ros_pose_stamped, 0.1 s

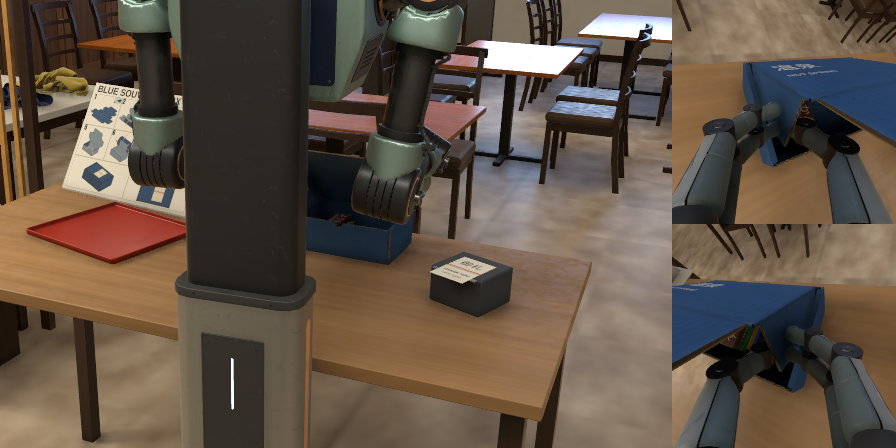R 483 -112 132, 62 38 -69, 25 -93 -29, 0, tips 0 -9 146, 12 9 146, -12 8 147. L 508 111 134, 52 -51 -68, -45 -85 29, 2, tips 0 8 147, 12 -11 146, -12 -10 147. Base. Camera -1302 -469 715, 91 25 -33, 27 -96 3
right_pose: {position: {x: 0.4829, y: -0.1116, z: 0.1319}, orientation: {x: -0.916, y: -0.064, z: -0.352, w: 0.181}}
right_gripper: {position: 0.0002}
right_thumb: {thumb_x: 0.0000, thumb_y: -0.0089, thumb_z: 0.1457}
right_index: {index_x: 0.0115, index_y: 0.0092, index_z: 0.1461}
right_middle: {middle_x: -0.0115, middle_y: 0.0076, middle_z: 0.1465}
left_pose: {position: {x: 0.5079, y: 0.1110, z: 0.1338}, orientation: {x: 0.902, y: -0.168, z: 0.330, w: 0.221}}
left_gripper: {position: 0.0016}
left_thumb: {thumb_x: 0.0000, thumb_y: 0.0084, thumb_z: 0.1465}
left_index: {index_x: 0.0115, index_y: -0.0106, index_z: 0.1461}
left_middle: {middle_x: -0.0115, middle_y: -0.0100, middle_z: 0.1470}
base: {forward: 0.0000, left: 0.0000, turn_left: 0.000}

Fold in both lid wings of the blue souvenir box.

right_pose: {position: {x: 0.4836, y: -0.1102, z: 0.1299}, orientation: {x: -0.916, y: -0.068, z: -0.349, w: 0.185}}
right_gripper: {position: 0.0006}
right_thumb: {thumb_x: 0.0000, thumb_y: 0.0059, thumb_z: 0.1387}
right_index: {index_x: 0.0115, index_y: -0.0008, index_z: 0.1429}
right_middle: {middle_x: -0.0115, middle_y: -0.0041, middle_z: 0.1413}
left_pose: {position: {x: 0.5089, y: 0.1095, z: 0.1313}, orientation: {x: 0.902, y: -0.171, z: 0.328, w: 0.223}}
left_gripper: {position: 0.0071}
left_thumb: {thumb_x: 0.0000, thumb_y: 0.0114, thumb_z: 0.1455}
left_index: {index_x: 0.0115, index_y: -0.0142, index_z: 0.1461}
left_middle: {middle_x: -0.0115, middle_y: -0.0134, middle_z: 0.1464}
base: {forward: 0.0000, left: 0.0001, turn_left: 0.000}
